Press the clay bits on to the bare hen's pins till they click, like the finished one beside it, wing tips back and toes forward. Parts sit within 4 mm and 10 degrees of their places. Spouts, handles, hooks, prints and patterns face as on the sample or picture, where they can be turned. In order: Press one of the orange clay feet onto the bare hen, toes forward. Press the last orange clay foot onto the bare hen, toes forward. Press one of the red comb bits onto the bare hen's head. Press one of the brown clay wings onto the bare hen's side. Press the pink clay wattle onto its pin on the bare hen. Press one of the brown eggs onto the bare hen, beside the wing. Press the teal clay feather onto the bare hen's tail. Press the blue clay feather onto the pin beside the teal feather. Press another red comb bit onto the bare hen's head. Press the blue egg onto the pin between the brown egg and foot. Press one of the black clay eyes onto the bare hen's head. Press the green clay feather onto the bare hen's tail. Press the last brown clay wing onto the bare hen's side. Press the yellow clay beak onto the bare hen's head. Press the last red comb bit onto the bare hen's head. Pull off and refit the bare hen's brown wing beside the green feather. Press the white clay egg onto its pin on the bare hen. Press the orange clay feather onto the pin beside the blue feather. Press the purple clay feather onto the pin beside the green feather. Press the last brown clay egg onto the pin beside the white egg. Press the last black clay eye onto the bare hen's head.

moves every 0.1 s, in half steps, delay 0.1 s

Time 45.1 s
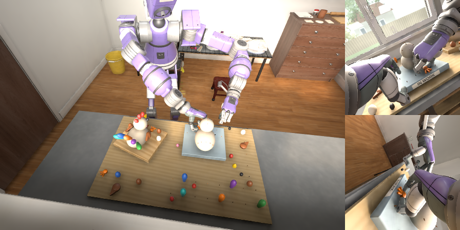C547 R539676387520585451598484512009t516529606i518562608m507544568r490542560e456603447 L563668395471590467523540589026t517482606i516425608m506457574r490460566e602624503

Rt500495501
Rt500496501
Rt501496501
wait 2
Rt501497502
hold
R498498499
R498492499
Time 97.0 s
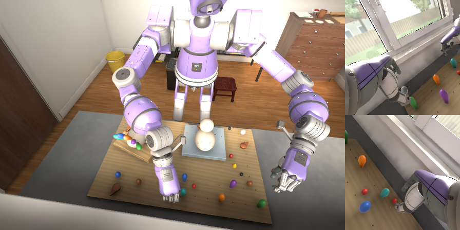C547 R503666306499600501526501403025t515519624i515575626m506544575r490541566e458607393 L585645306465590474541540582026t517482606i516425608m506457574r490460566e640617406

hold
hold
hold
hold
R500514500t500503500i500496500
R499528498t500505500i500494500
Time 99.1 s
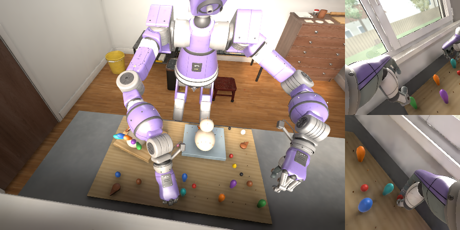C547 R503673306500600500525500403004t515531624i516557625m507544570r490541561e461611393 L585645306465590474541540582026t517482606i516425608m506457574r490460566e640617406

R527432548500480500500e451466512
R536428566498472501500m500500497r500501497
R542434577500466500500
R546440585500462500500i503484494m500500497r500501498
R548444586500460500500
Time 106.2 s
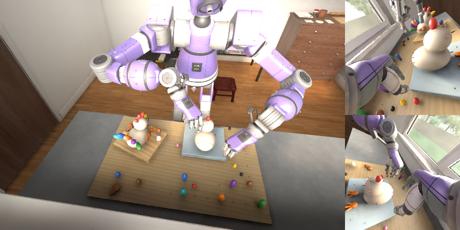C547 R523642364507600494564491423036t515511624i515581625m506544573r490540565e433601409 L561666350488599500590511542006t515470625i515440626m506457574r490460566e642620411

R460512476498538494500 L491516517t500494498i501508498m500500497r500500497
R460514476498540494500 Lt500500499i500501500m500500501r500501500
R460514476499540496500 Lt500496499i500503499m500499500r500500499
R460514476499538496500 Lt501495499i501504498m500500497r500499498
R457514475498538494500 Lm500500497r500500497
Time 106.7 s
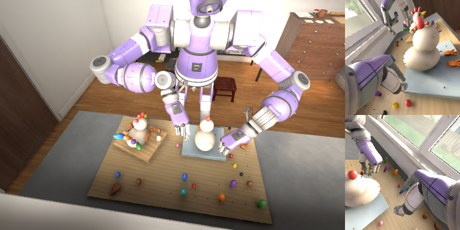C547 R513645358508599490533488406036t515511624i515582625m506544574r490540566e430605413 L560668353490599501592509538000t515464623i516446624m506456573r490460565e641621411

R457514475496538495500 Lm500500497r500500497
R460516476497538497500e500510506 Lt500498500i500501500m500500497r500500497
R462516476499540496500 Lm500500497r500500497
R462514478499538496500 Lm500500497r500499497
R460516478499538496500 L500502500t499503501i499494502m500500506r500500506
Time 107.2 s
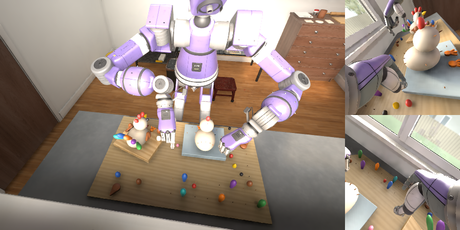C547 R502649352509599486499486401036t515511624i515582625m506544574r490540566e429608416 L560668353490599501592509538000t516461623i517448624m506456568r490460559e641621411

R460514476498540494500 Lr500501506
R460514476498540494500 Lr500500506
R460514476499538496500 Lr500500502
R462516476499538496500e508508493
R462514476498538494500
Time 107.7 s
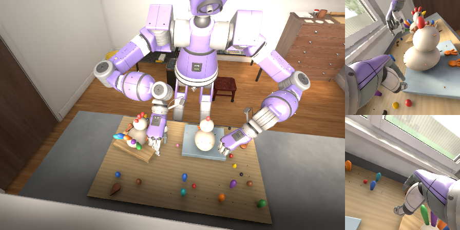C547 R491653345508598482462486409036t515511624i515582625m506544574r490540566e431613416 L560668353490599501592509538000t515464624i516442626m506456574r490460566e640621411

R460514476496540495500
R460516476499538496500
R462516476499538496500
R462516476499540496500
R460514478499540496500
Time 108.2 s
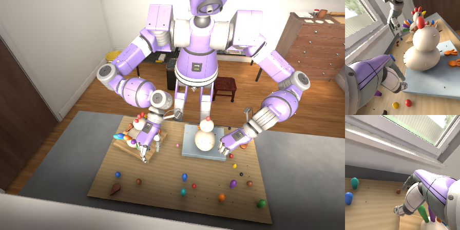C547 R482656339506597478435487425036t515511624i515582625m506544574r490540566e434615414 L560668353490599501592509538000t515464624i516442626m506456574r490460566e640621411

R460514476498538494500e515504487
R460516476498538494500
R462514476499538496500
R462516476499540496500
R464514475497538497500
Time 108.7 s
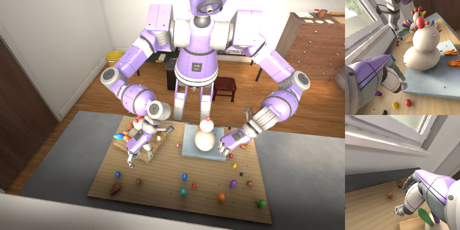C547 R470660332502597476411490455036t515511624i515582625m506544574r490540566e440618410 L560668353490599501592509538000t515464624i516442626m506456574r490460566e640621411

R462516476498538494500
R460516476498538494500
R462516476499538496500
R462514476499538496500e529498477
R462514476498538494500e530494474
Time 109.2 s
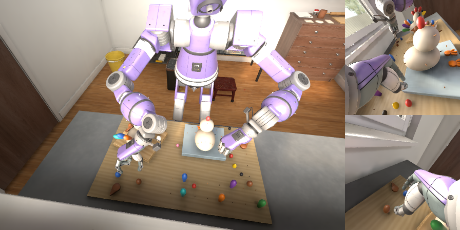C547 R461664327498597475401494484036t515511624i515582625m506544574r490540566e445620407 L560668353490599501592509538000t515464624i516442626m506456574r490460566e640621411

R462516476496538495500e532494476
R462518476497540497500e540494472
R464518475499538496500
R466518477499536496500
R472516481499528496500
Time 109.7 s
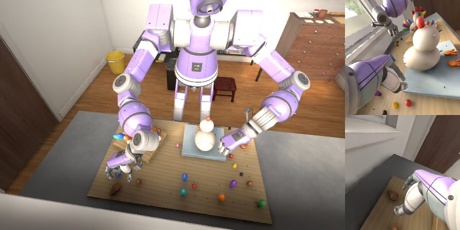C547 R450669320493597475402499521036t515511624i515582625m506544574r490540566e457617398 L560668353490599501592509538000t515464624i516442626m506456574r490460566e640621411

R480518489499518498500
R490512493
R495504497498502501500
hold
hold
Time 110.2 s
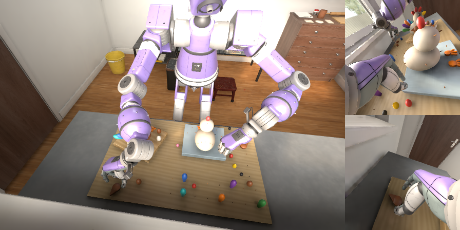C547 R447671318492597475404500530036t515511624i515582625m506544574r490540566e461616396 L560668353490599501592509538000t515464624i516442626m506456574r490460566e640621411

R502508499t500503500i500497500
R499518498t500505500i500495500
R499526496501500502500t500505500i500495500
R497528497t500504500i500496500
R499528496t499500500i500499500
